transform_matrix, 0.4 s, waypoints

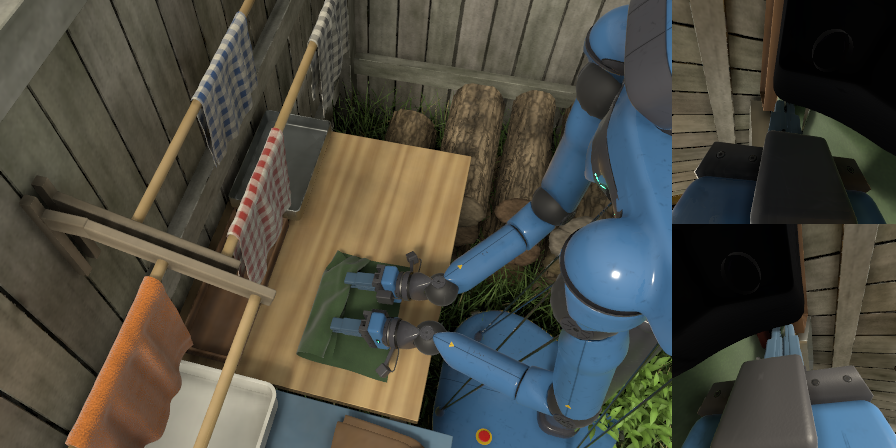R 510 22 48, 96 0 -26, 26 0 96, 5. L 511 144 48, 96 0 -27, -27 0 -96, 2. Base. Camera 289 687 1423, 19 -50 -85, -96 -28 -5
right matrix: -0.002 0.264 0.965 0.510 1.000 0.000 0.002 0.022 0.000 0.965 -0.264 0.048; gripper: 0.005
left matrix: 0.002 -0.267 0.964 0.511 -1.000 -0.002 0.002 0.144 0.002 -0.964 -0.267 0.048; gripper: 0.002
base: 0.000 0.000 0.000

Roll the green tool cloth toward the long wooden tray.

right matrix: 0.007 0.366 0.931 0.502 1.000 -0.001 -0.007 0.022 -0.001 0.931 -0.366 0.065; gripper: 0.000
left matrix: 0.010 -0.368 0.930 0.502 -1.000 -0.005 0.009 0.144 0.001 -0.930 -0.368 0.065; gripper: 0.000
